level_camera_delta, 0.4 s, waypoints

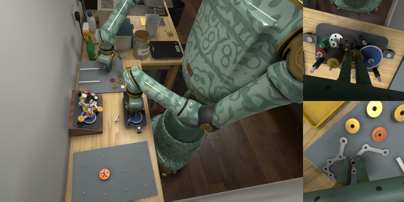R -152 705 651, -2 100 0, -25 -1 -97, 11. L -2 670 388, 0 100 -1, 14 -1 -99, 11. Base. Camera 731, 10 84 54, 99 -12 0

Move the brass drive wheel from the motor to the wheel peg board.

R501503499500500500489 L500446501500500500489
